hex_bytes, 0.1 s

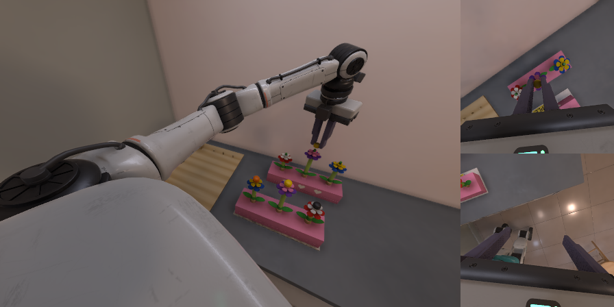R 384 209 -91, 0 100 0, 63 0 -78, 128. L 304 326 453, 16 98 14, 63 0 -77, 19. Base. Head 51 40. Camera 549, 0 64 77, 100 0 0

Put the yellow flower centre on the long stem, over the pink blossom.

8008008008008008000007F37FD838800800800FF3800800800800800
